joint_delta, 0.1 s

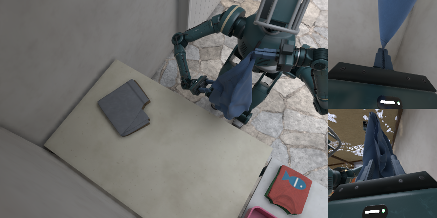R joints 51 42 -67 98 30 58 -132, 446 -56 305, -1 70 72, 100 0 1, 47. L joints 117 37 -46 87 -70 67 -173, 406 68 669, 42 -90 -15, 91 42 1, 3. Torso joints 339. Base. Camera 1043 190 1498, -27 -27 -92, -65 76 -4

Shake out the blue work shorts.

R513479509513506460496500 L500500501501500498500499
